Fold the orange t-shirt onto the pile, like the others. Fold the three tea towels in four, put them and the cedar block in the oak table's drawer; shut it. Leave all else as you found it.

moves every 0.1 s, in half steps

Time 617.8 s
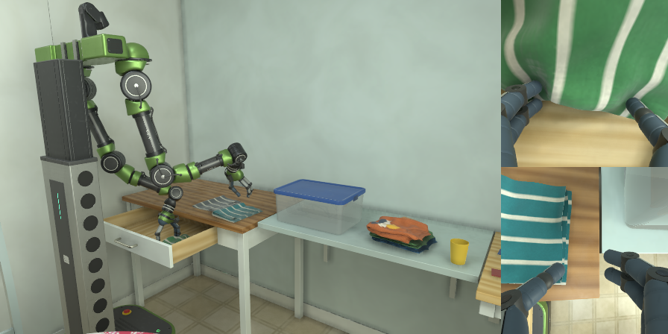C511 R489621678536590524582482446045t500468645i512530647m488531647e403583629 L390681688501600501438501422100t500559646i512442647m488442647e327580694

L500506507t500513499i500485499m500492500
L500506507t500509499i500489499m500496500
L500506507t500514498i500484498m500491500
L502506508i500487497m500495500
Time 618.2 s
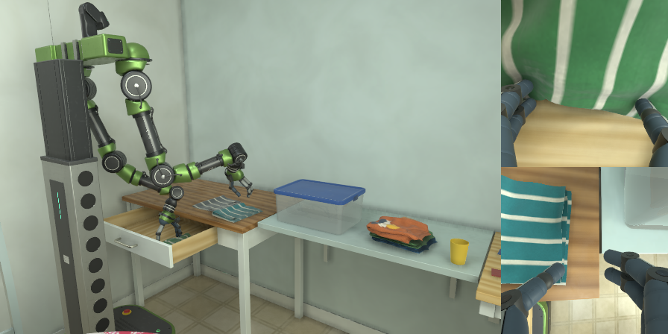C511 R489620678536590524582482446045t500468645i512530647m488531647e403583629 L391681689500600501438501422121t500571645i512432647m488434647e328580695

L502504508t500512498i500484496m500492500
L503504510t500509498i500486495
L502504508
L501500506t500501499m500499500
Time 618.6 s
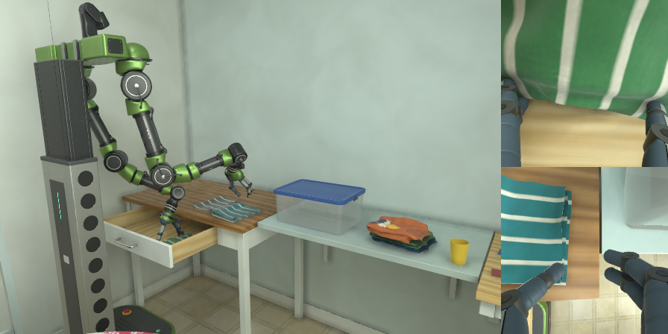C511 R489621678535590524582482446045t500468645i512530647m488531647e403583629 L391682690500600500438500421126t500582643i512416643m488427647e330579695

L499492503t500498501i500499499
L498480501t500496502i500499499
L496462498t500496502i500500498
L495444496t500493502i500504500
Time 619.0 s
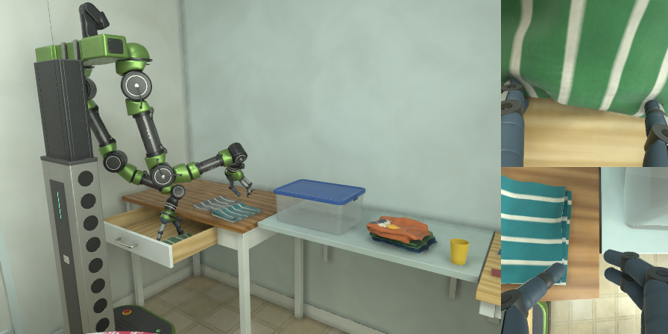C511 R489620678536590524582482446045t500468645i512530647m488531647e403583629 L392679691500600500438500421126t500580644i512420646m488426647e329580695

L494418494t500486505i500513504m500508503
L491404493t500476507i500520506m500516505
L491422493t500496501i500505502m500503501
Lt500491502i500508502m500507502
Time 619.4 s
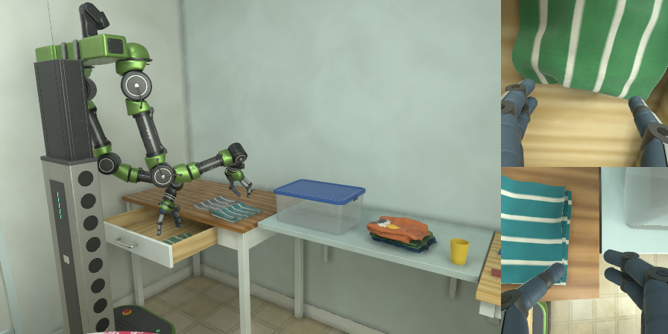C511 R489620678535590524582482446045t500468645i512530647m488531647e403583629 L391666690500600500438500421108t500561650i512435650m488436650e320582694

Lt500512496i500492497m500491497
Lt500500499i500500499m500500499
Lt500510496i500493497m500493497
hold
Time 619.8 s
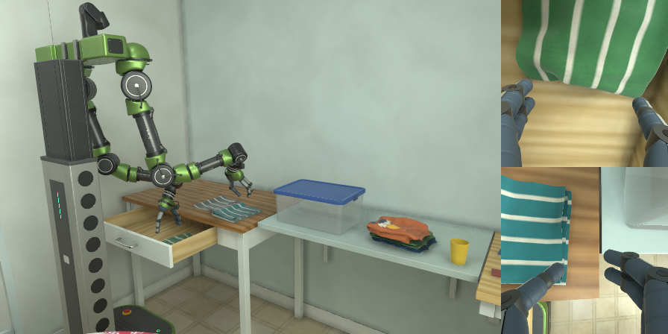C511 R489621678535590524582482446045t500468645i512530647m488531647e403583629 L391664690500600500438500421118t500567648i512432648m488433649e320582694

Lm500495498
L497498499
R497488499e503488501 L498488501e503488501
R497472499e503472501 L498472501e503472501
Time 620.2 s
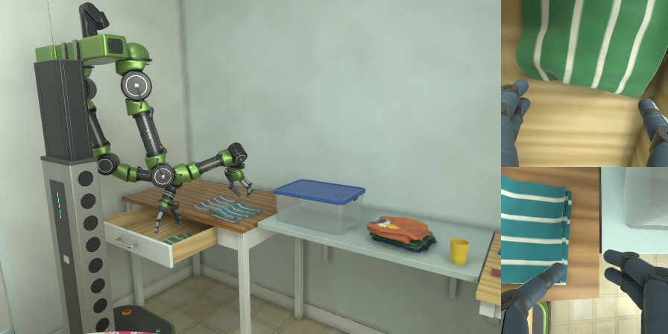C511 R489620678535590524582482446045t500468645i512530647m488531647e403583629 L391664690500600500438500421126t500573645i512428647m488428647e320582694

R497452499e503456501 L500454500e503456501
R497442499e504448502 L499442498e503448501
R497442499e503444501 L497442499e503446501
R497454499e503450501 L497454499e503450501
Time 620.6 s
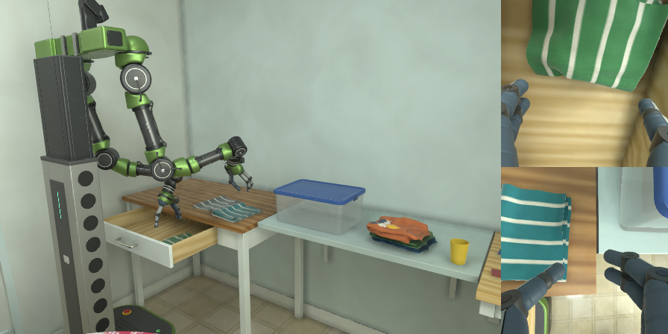C511 R489612678536590524582482446045t500468645i512530647m488531647e403575629 L391655690500600500438500421126t500573645i512428647m488428647e320575694

R497472499
hold
hold
R498496501500500500500
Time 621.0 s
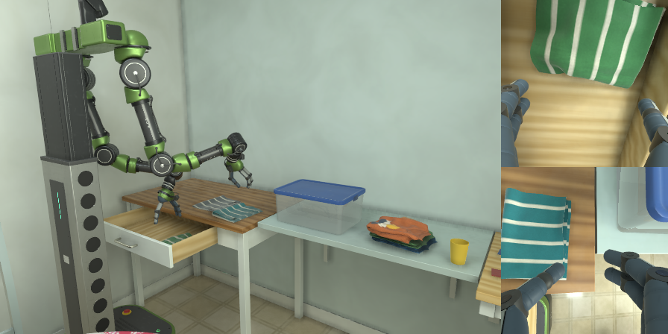C511 R489609678535591524582482446045t500468645i512530647m488531647e403571629 L391652690500600500438500421126t500573645i512428647m488428647e320571694

hold
hold
R494498501500498500500 L494496501t500499500i500501500m500501500
R486502511499492498500 L484490512508496498500t500496501i500502501m500503501
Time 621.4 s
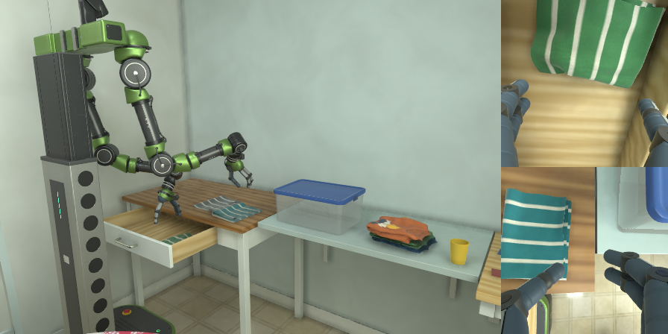C511 R489609679535591524582482446045t500468645i512530647m488531647e403571629 L391652690500600500438500421126t500573645i512429647m488429647e320571694

R476508522496484498500 L472484524515490494500t500489504i500508503m500509503
R466512532495478496500 L463474536521482492500t500495500i500504500m500505500
R457514537493474497500 L458466544523478488500
R454516539493472497500 L457458549523476488500i500500498m500500498
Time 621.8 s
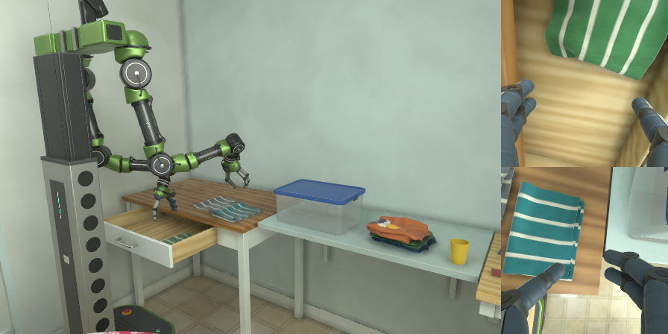C511 R483611684534591525588479457045t500468645i512530647m488531647e401572630 L385648696504599512446512416115t500566646i512434647m488435647e311572693

R451516543493468497500 L456452552522474487500t500498499i500505499m500502499
R450518544494466494500 L457446556522472487500t500496499i500503499m500504499
R448518545494466494500 L454444560521468488500t500492500i500507500m500508500
R446520546492464495500 L455448569517466490500t500489500i500511500m500511500
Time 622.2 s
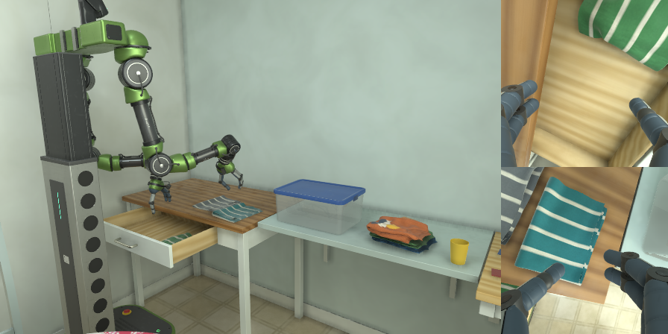C511 R477614690532591528593476473045t500468645i512530647m488531647e399572631 L380640704508597523459524412106t500562646i512438647m488439647e298573691

R444520547492464495500t500501500m500499500 L457458580513462490500t500493501i500506501m500505501
R441522549492462495500 L462472593508460493500t500498500i500502500m500502500
R439522550492462495500 L466484602504460495500t500493500i500507500m500508500
R439524550491462493500 L470490609500460496500t500499500i500501500m500501500
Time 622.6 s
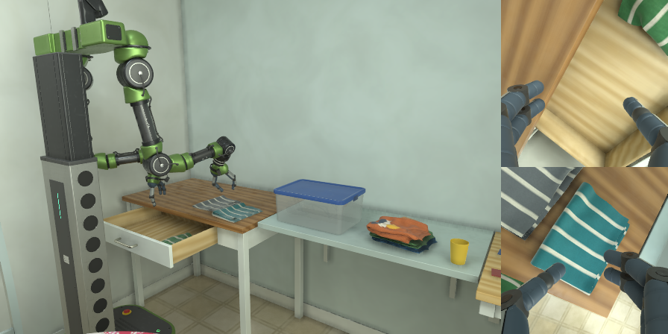C511 R466618700528591530596472497044t500469645i512530647m488530647e398572632 L373635721506595530483530406088t500553646i512447647m488448647e292573689

R440524552491462493500 L470492613497460495500t500491500i500507500m500507500
R439528550490462494500 L472490617496460493500t500496500
R439530550490462494500i500499500 L469490619498460492500t500490500i500511500m500511500
R441532549491462496500 L470486621498462489500t500499500i500501500m500501500
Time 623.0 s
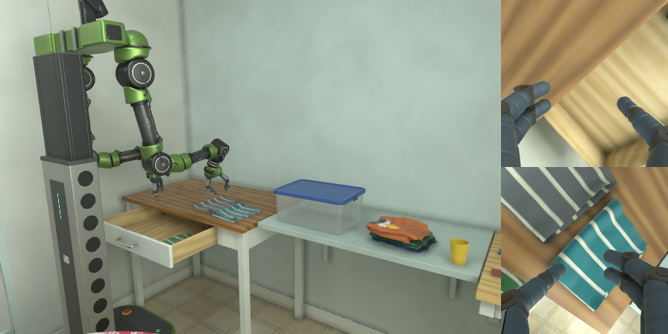C511 R456623708524592530593469519044t500469645i512530647m488530647e397572634 L368633741503596528506528404074t500546646i512454647m488455647e295573690

R443534548489462497500 L468484622498464489500t500491499i500506500m500506500
R444536547487462498500 L465482621497468488500t500498500i500502500m500503500
R443538546487464498500 L463482622499470487500t500496500i500508500m500504500
R446540542486466497500 L461480619499472487500t500495500i500504500m500505500
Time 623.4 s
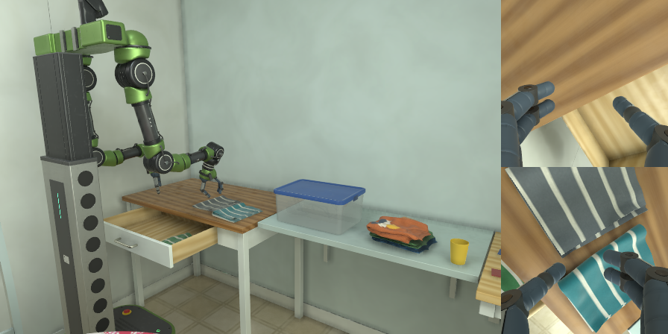C511 R447629716519594528586470541044t500469645i512530647m488530647e398571639 L363631761505596527526525407066t500542646i512459647m488458647e300573694

R447538541485466498500 L460478617501474486500i500505500m500505500
R449538540485468498500 L457474612501478486500t500495500i500505500m500505500
R453536538486470499500 L454474607502480485500t500496500i500505500m500505500
R455534534486472499500 L456472601503482486500i500502499m500502499
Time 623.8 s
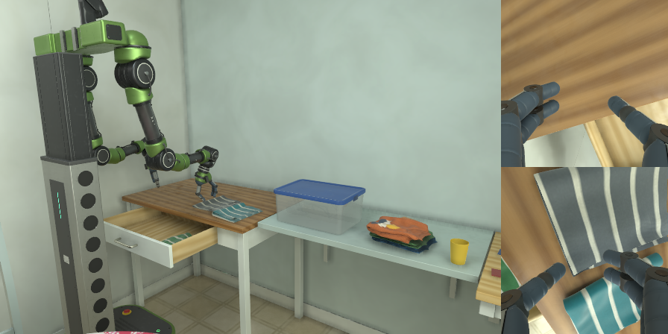C511 R439636723516596523577473558043t500469645i512530647m488530647e399570645 L356627779510596528540522411055t500536646i512464647m488464647e304572702

R458532532485474498500 L454472595503484486500t500490498i500507499m500508499
R462528530483476499500 L456472587504486488500t500496499i500503499m500503499
R465526528485480498500 L459476576504488488500t500488498i500510499m500510499
R476516519490486499500 L471482552t500504501i500500501m500499501
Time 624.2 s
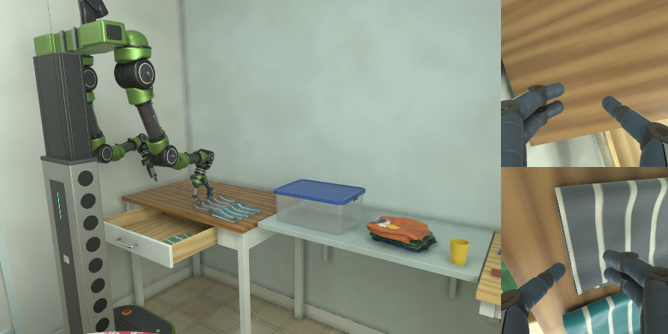C511 R433641728514598516568478570043t500469645i512530647m488530647e400567653 L349623794515594530548520415040t500527644i512470646m488470646e304571710

L483490526502494496500i500498501m500498501
hold
R499498498500500500500 Li500498500
R501498497
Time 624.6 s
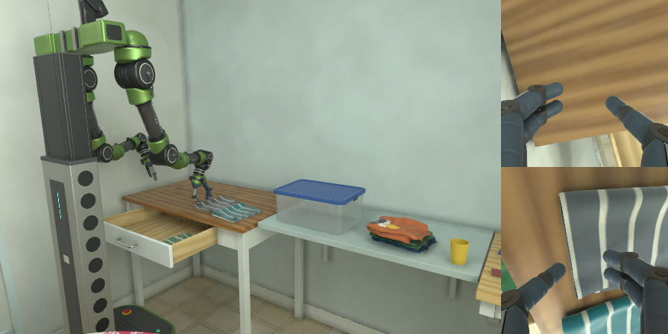C511 R432642729514598515567479571043t500469645i512530647m488530647e400566655 L348622796515594531550520416050t500534646i512467647m488467647e304571711

hold
hold
hold
R501500497 L502498496
L502498496
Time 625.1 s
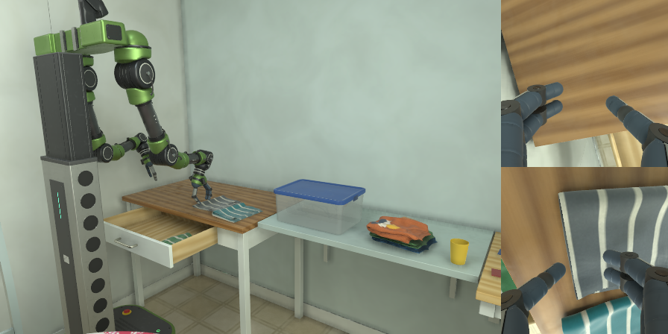C511 R432642729514598515567479571043t500469645i512530647m488530647e400566656 L348622796515594531550520416050t500534646i512467647m488467647e304571711

hold
hold
R501498497
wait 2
R504514502494500506500
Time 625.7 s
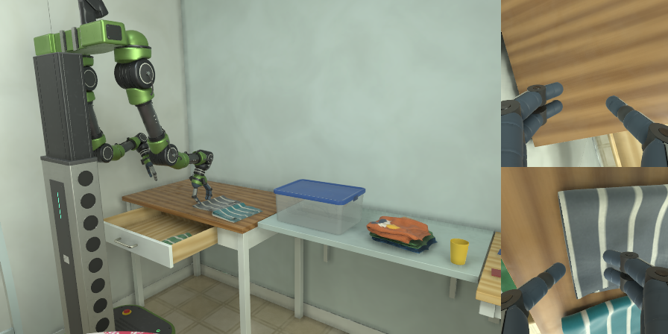C511 R432642728514598515567479571043t500469645i512530647m488530647e400566656 L348622796515594531550520416050t500534646i512467647m488467647e304571711

R509530507488500512500
R509540507485500514500
R507540503485500514500
R503534501488500512500
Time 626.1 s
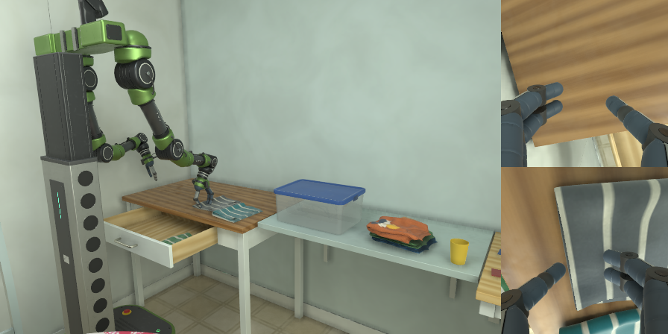C511 R433648729507599507568490573043t500469645i512530647m488530647e405562664 L348622796515594531550520416050t500534646i512467647m488467647e304571711

R502526499491500508500
R501520497494500506500
R498514497
hold
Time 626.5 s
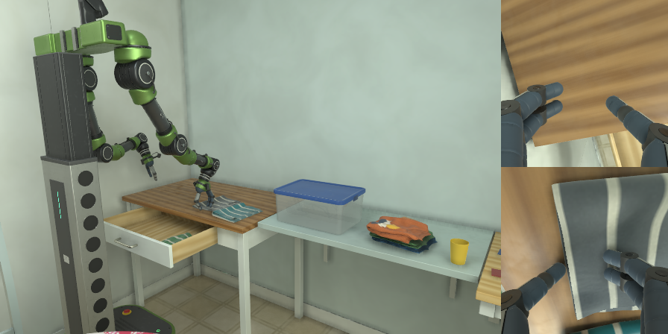C511 R434651730504600504568495573043t500469645i512530647m488530647e408557670 L348622796515594531550520416050t500534646i512467647m488467647e304571711

hold
Rm500499500
hold
Ri500499500
hold
R500506496t500502500i500497500m500498500
R501506497498500501500t500511498i500491498m500492498
